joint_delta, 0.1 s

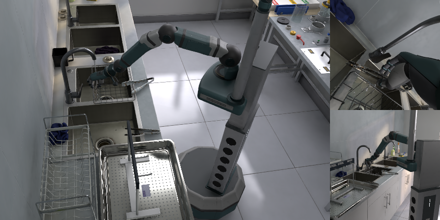R joints -21 70 70 -11 -15, 756 271 93, 30 -6 -95, 82 54 22, 17, tips 15 29 125, 25 59 126, 6 63 125. Torso joints 772. Base. Camera -249 1372 1376, 30 -64 -71, -87 -49 7

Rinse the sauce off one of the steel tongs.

R501493508496474485t501503499i499497499m500499501 B500500500
